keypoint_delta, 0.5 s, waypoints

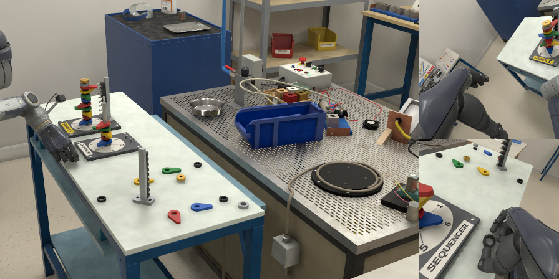R -444 882 1766, 32 91 24, 60 0 -80, 18, tips 17 24 106, 17 70 107, 6 43 75, -10 40 66, -21 39 60. L -728 544 1794, 0 100 0, 5 0 -100, 96, tips 15 12 123, 21 -106 124, 4 -106 125, -13 -107 122, -28 -104 102. Base. Camera 886, 1 41 91, 100 -2 0

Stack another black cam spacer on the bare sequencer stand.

R500508500504500494496500506t500505500i500494500m500500500r500501499l501500499 L499499500 B500500500
